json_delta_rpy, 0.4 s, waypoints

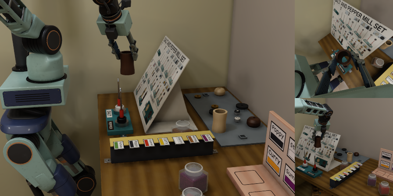R 327 -87 303, 26 52 -81, 90 -43 1, 51. Base. Camera 235 -1287 599, 13 92 -36, 99 -14 -1

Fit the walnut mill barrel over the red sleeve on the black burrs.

{"arm": {"position": {"x": -28.0, "y": 7.7, "z": -43.0}, "rotation": {"roll": -0.3, "pitch": 0.7, "yaw": 3.6}, "grip": 0.33}, "base": {"forward": -0.2, "left": -0.3, "turn_left": 0.0}}
